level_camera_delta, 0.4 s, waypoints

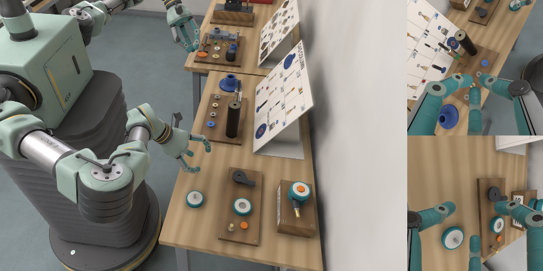R -11 709 580, 61 78 12, 64 -39 -67, 62, tips 0 -39 147, 34 19 147, -34 19 147. L -36 526 943, 41 74 -53, -75 -6 -66, 11, tips 0 15 147, 11 -6 147, -11 -7 147. Base. Camera 836, 1 72 69, 100 -1 0

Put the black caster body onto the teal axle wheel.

R500500500501500501501t500501500i500500500m500500500 L500500500500500500489t500491500i493504499m508505500 B571571419
